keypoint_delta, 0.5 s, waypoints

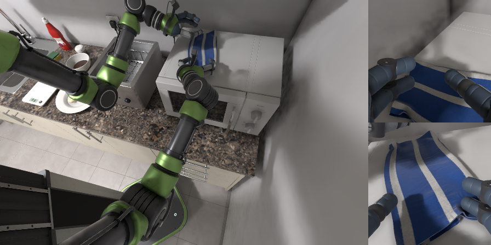R 19 467 525, 30 35 89, 94 3 -33, 68, tips 0 -44 145, 12 42 146, -12 41 146. L 17 410 661, 88 35 32, 26 20 -94, 31, tips 0 25 146, 12 -23 146, -12 -23 146. Camera 1669, -8 87 48, 100 9 0

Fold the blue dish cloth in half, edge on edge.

R548500487495500501504501500t500500500i500500500m500507501 L501500500500502496498500505t500501499i500500500m500500500
